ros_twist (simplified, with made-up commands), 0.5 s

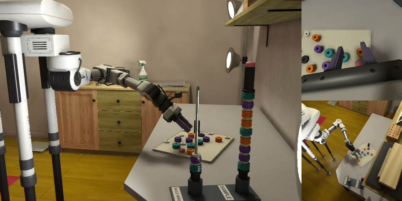R 752 26 120, 71 -21 -67, -29 -96 0, 43. Base. Camera 583 -1172 499, 0 98 -21, 100 -1 -1

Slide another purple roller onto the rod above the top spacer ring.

twist: {linear: {x: 0.034, y: 0.213, z: -0.078}, angular: {x: -0.01, y: 0.00, z: 0.22}}
gripper: {position: 0.043}
cmd_vel: {linear: {x: 0.000, y: 0.000}, angular: {z: 0.000}}
